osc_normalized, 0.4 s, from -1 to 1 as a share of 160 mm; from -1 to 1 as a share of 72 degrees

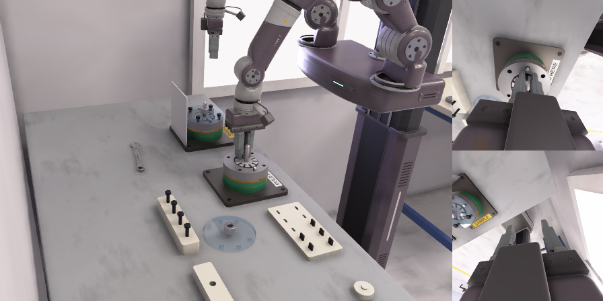R 347 -379 1053, 0 0 -100, -33 -94 0, 56. L 462 114 934, 0 0 -100, -100 3 0, 14. Base. Camera 978 1084 1527, -38 -79 -47, -91 41 6

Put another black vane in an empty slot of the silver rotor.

[0.000, -0.001, -0.001, 0.000, 0.000, 0.000, -0.19, -0.001, -0.001, 0.067, 0.000, 0.000, 0.000, 0.71, 0.000, 0.000, 0.000]
